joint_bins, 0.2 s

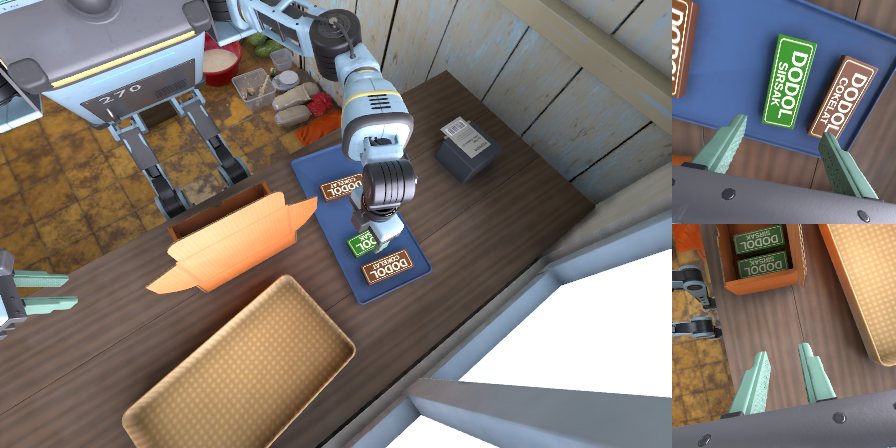R joints 145 54 -92 91 -61 91 -50, 542 -267 237, -1 37 -93, 100 1 0, 30. L joints 133 20 -103 47 103 -88 111, 694 232 100, 0 0 -100, 100 -9 0, 74. Torso joints 277. Base. Camera 852 -18 764, -29 28 -91, 58 81 7

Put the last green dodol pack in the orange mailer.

129 128 128 128 128 129 128 70 123 134 119 130 131 139 123 172 126 128 128 128
